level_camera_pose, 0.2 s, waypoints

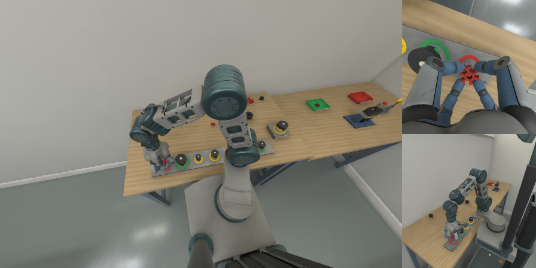R -186 621 254, 2 100 -2, -96 2 26, 31, tips 0 -26 156, 28 0 157, 0 24 157, -26 0 157. Base. Head -12 56. Camera 686, 0 83 56, 100 0 0
R453655314502600498404502526031t500500500i500500500m500500500r500500500 B500500500 E500500

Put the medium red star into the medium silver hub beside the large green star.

R454658314502600498404502526016t500506497i487500495m500489495r512500495 E501499
